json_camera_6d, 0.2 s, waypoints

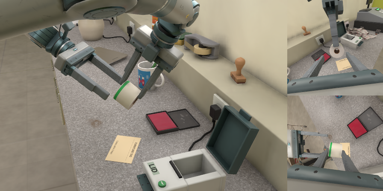R -30 -24 883, -44 68 59, 78 61 -11, 54. L -90 -25 925, 79 61 -4, -38 43 -82, 92. Camera 575, -1 -89 -46
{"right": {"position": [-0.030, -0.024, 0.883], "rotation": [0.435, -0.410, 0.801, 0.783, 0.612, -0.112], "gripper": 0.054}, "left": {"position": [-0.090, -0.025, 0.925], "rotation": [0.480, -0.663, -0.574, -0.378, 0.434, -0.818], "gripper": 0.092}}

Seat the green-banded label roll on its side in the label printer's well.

{"right": {"position": [0.004, -0.011, 0.840], "rotation": [0.574, -0.345, 0.743, 0.744, 0.599, -0.296], "gripper": 0.047}, "left": {"position": [-0.120, -0.056, 0.922], "rotation": [0.481, -0.663, -0.575, -0.379, 0.434, -0.817], "gripper": 0.092}}
